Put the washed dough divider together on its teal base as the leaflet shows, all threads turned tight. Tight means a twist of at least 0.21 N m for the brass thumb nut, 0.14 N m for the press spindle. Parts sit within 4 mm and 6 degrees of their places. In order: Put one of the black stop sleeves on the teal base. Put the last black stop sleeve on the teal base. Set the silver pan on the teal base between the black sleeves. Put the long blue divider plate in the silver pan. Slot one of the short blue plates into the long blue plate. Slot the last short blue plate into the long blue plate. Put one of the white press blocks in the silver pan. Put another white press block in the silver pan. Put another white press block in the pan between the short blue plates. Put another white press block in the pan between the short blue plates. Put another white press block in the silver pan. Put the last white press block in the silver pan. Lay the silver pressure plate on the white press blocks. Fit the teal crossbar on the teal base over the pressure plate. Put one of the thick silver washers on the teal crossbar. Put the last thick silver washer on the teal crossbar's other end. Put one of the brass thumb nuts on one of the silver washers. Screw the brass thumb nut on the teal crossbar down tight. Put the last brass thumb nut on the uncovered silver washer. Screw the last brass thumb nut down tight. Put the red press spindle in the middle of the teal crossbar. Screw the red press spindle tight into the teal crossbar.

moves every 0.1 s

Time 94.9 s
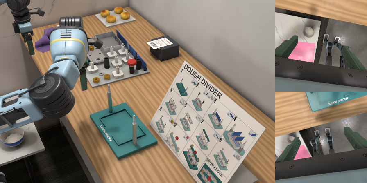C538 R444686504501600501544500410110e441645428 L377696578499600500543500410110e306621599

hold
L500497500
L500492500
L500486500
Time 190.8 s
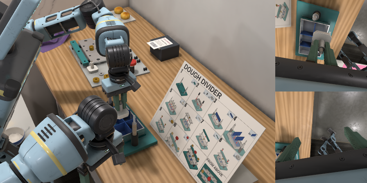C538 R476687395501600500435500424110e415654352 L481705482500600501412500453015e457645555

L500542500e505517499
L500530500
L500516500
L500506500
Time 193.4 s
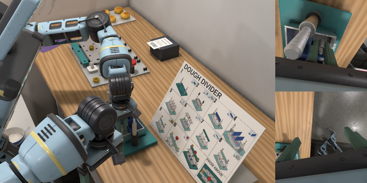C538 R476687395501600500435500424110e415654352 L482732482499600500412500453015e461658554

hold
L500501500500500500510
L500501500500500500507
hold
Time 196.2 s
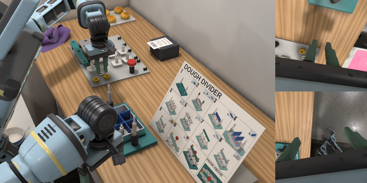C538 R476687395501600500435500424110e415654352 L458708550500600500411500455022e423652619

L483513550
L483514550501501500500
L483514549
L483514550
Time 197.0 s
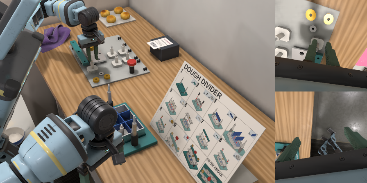C538 R476687395501600500435500424110e415654352 L444720592500600500410500457022e379672634

L491507527
L496504515
hold
hold
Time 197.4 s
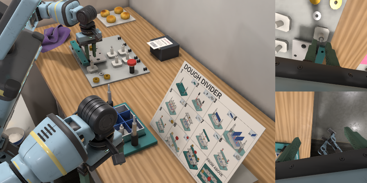C538 R476687395501600500435500424110e415654352 L441722600500600501410500457022e372676633

hold
L500500500
L500501500500500500506
L500504500
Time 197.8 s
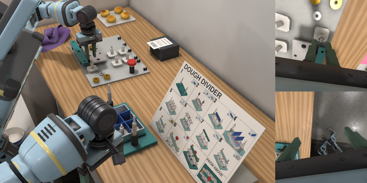C538 R476687395501600500435500424110e415654352 L441722600500600501410500457027e372676633

L500509500
L500516500
L500522499
L499523500
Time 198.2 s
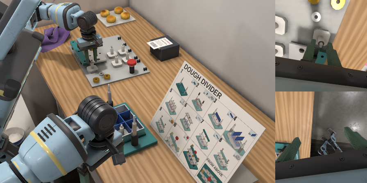C538 R476687395501600500435500424110e415654352 L441730600499600501410500457028e372676633

L500519500
L500513500
L500507500
hold
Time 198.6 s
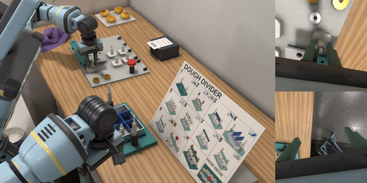C538 R476687395501600500435500424110e415654352 L441735600500600501410500457028e372676633

hold
hold
L500500500500500500472
hold
hold
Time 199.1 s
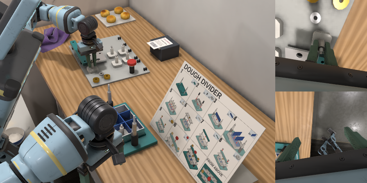C538 R476687395501600500435500424110e415654352 L441735600500600501410500457015e372676633

hold
L500496500
L500490500
L501480498
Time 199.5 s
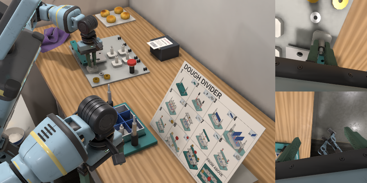C538 R476687395501600500435500424110e415654352 L441733600500600501410500457015e372676633

L503469495
L507465486
L512469473
L517475463
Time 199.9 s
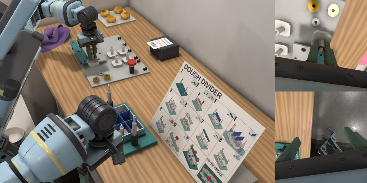C538 R476687395501600500435500424110e415654352 L444719594500600501410500457015e378672634

L521479456
L522482453500499500500
L522483452e552473486
L522482452499499500500e551470481
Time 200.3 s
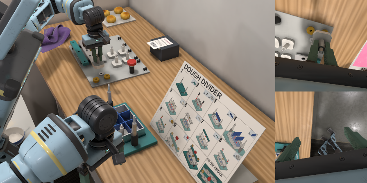C538 R476687395501600500435500424110e415654352 L453711574499600502410500456015e401663630

L523481453
L522483452
L522483452
L522483453
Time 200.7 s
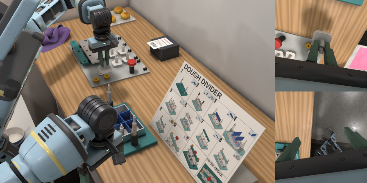C538 R476687395501600500435500424110e415654352 L463703554499600502410500455015e422652619

L522482453499499500500e538478463
L522482452e535478460
L522482452e532481458
L522483452
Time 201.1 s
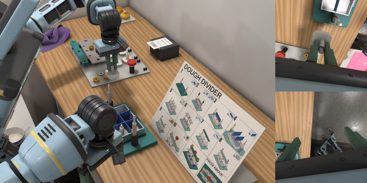C538 R476687395501600500435500424110e415654352 L472696533499600501411500455015e438643602

L522482453500499499500
L522482453
L522482452e520488451
L522483453e516489450
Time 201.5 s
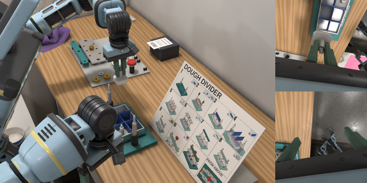C538 R476687395501600500435500424110e415654352 L482688513499600502411500454015e448638582

L523482452500499500500e513491448
L521486455e511496449
L518493460e508500455
L514510470e506506468
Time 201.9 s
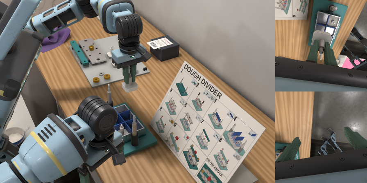C538 R476687395501600500435500424110e415654352 L491683493498600502412500453015e453636560

L509528483
L505543493
L502551499
L500554501e507523506
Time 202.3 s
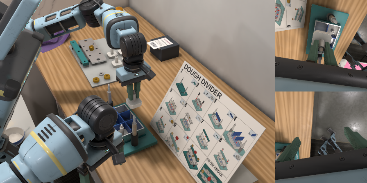C538 R476687395501600500435500424110e415654352 L493699488499600502412500453015e457644556

L499552500e506522504
L500543500e505519501
L500531500
L500517500
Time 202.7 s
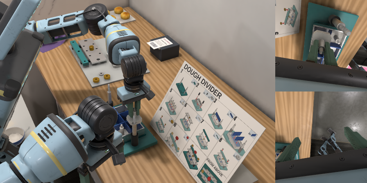C538 R476687395501600500435500424110e415654352 L493718488499600502412500453015e459652556

hold
L500501501
hold
L500500500
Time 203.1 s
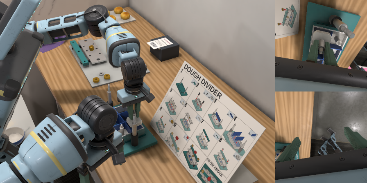C538 R476687395501600500435500424110e415654352 L493719489499600501412500453015e459653557

L500501500
L500503500500499499500
L500507501
L500512501
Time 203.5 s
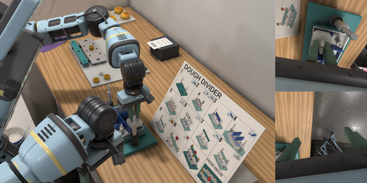C538 R476687395501600500435500424110e415654352 L493721489500600502412501452015e460653557

L500516500
L500519499
L500519500
L500516500
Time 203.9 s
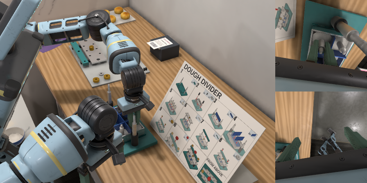C538 R476687395501600500435500424110e415654352 L493728489500600501412501452015e460658556

L500512500e500503500
L500508500
L500503500
hold
hold
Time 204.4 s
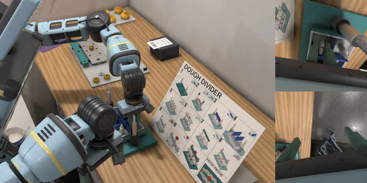C538 R476687395501600500435500424110e415654352 L493732489500600501412501452015e461659556

L500502500499500500510
L500502500499500500507
hold
hold
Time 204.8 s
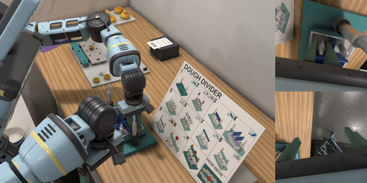C538 R476687395501600500435500424110e415654352 L493732489500600500412500452022e461659556

L500495500
L500487500501500500500
L500474501
L500461501
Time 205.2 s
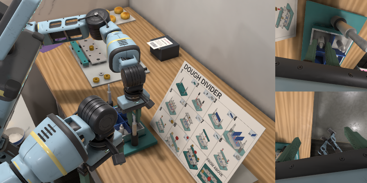C538 R476687395501600500435500424110e415654352 L493724489500600501412501452022e460657557

L499457506e495476506
L497464514e494478513
L495476527500501500500e493486527
L493491540500502500500e491494540
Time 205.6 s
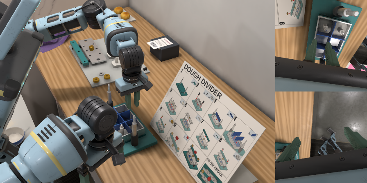C538 R476687394501600500435500424110e415654352 L492711497500600501412501453022e457648564

L491500549e488497547
L490505553500502501500e485502550
L490505553e482502548
L490506554500502501500e479504547
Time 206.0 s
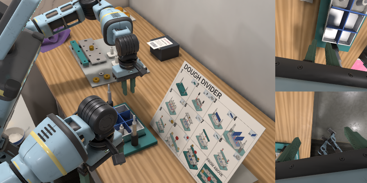C538 R476687395501600500435500424110e415654352 L487713520500600501410500456022e451648584

L491505553500502500500e477505544
L490506554501502500500e474506543
L490505554e472506540
L490505554500502501500e470509538
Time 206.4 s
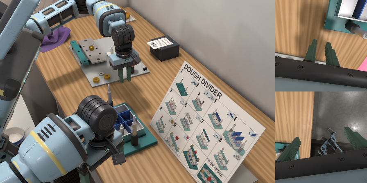C538 R476687395501600500435501424110e415654352 L483715543500600501409500458022e440651603

L490506554500502501500e468511536
L490505553500502500500e466510533
L491505554e465510530
L490506553501502500500
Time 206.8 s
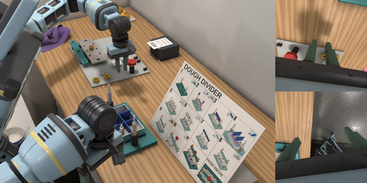C538 R476687395501600500435500424110e415654352 L479717566500600500408500460022e425655618

L490505554
L490505553500502500500
L491505554500502500500
L491506553
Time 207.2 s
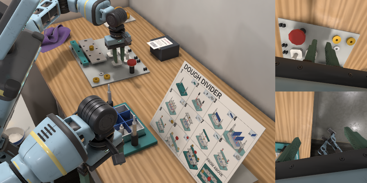C538 R476687395501600500435500424110e415654352 L475719589500600500407500463022e409662627

L490506552501502501500
L491505551
L493504542500501500500
L494503529500501500500
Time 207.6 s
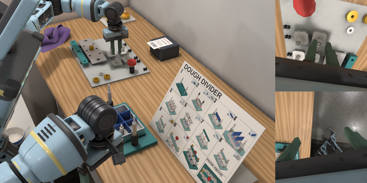C538 R476687395501600500435500424110e415654352 L471721609499600500406499465022e398666631

L497502516
L499501506
L500500501
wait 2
L500504500500500500506
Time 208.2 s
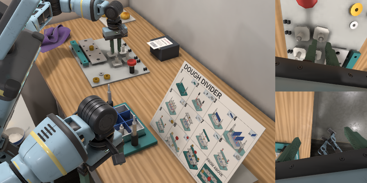C538 R476687395501600500435500424110e415654352 L470722612499600500406499466022e396667632

L500509499
L500517499
L501522500
L500523500
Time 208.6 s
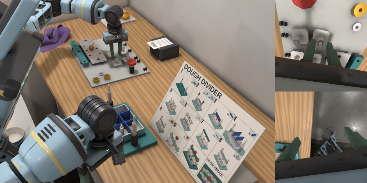C538 R476687395501600500435500424110e415654352 L471728611499600500406499466028e396668632

L500519500
L500513500500500499500e501499500
L500507500e500498501
Le500499501
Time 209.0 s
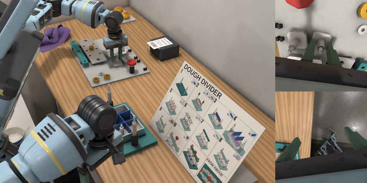C538 R476687395501600500435500424110e415653352 L471734611500600500406500466028e397668632

hold
hold
L500500500
L500500500500500500472
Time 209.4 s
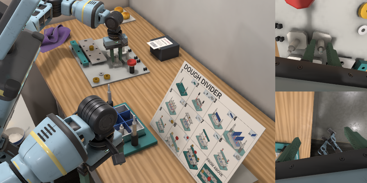C538 R476687395501600500435500424110e415654352 L471734611500600500406500466028e397668632

hold
L500500500
hold
hold
L500495499
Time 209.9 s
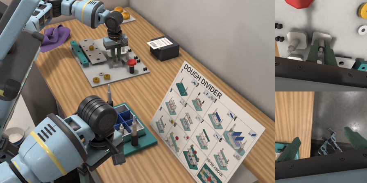C538 R476687395501600500435500424110e415654352 L471734611500600500406500466015e397668632

L500490496
L501482486
L501477476500499500500
L502476464
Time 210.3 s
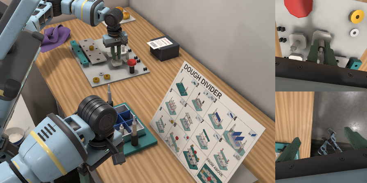C538 R476687395501600500435500424110e415654352 L471728606500600500406500465015e398667631

L502478456500498500500
L502480452e521486492
L501480452500498501500e524483490
L502479452e525483489
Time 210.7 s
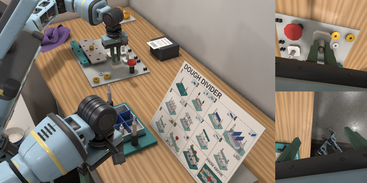C538 R476687395501600500435500424110e415653352 L472718586500600501407500463015e407661628

L502480453499499500500e527486486
L502478451499498500500e528484484
L501479451e529482481
L502480451500499500500e530482478
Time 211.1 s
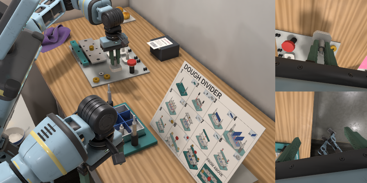C538 R476687395501600500435500424110e415654352 L472710565500600501408500461015e419654621

L502480452500498500500e529482476
L502479452e528479473
L502479452499498500500e526479471
L502479451e526480467
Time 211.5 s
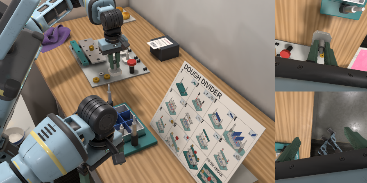C538 R476687395501600500435500424110e415654352 L473701545500600501409500458015e431645610

L502480451500498500500e524481466
L502479452e522482464
L502479452499499500500e520483462
L502479452499498500500e518484460
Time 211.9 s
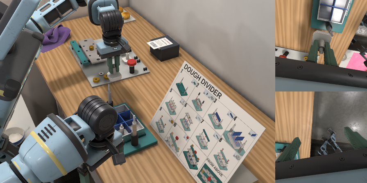C538 R476687395501600500435500424110e415654352 L474692524500600501410500456015e441638594

L502480452e515484459
L501480452500499500500e513485457
L501481453500498500500e511487457
L501491459e509493463
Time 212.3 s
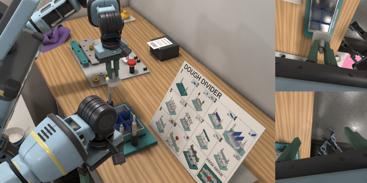C538 R476687395501600500435500424110e415654352 L475683503499600502412500453015e448631575

L502505469e508500472
L501524482e509509484
L501539492e509515496
L500549497499499500500e510520500
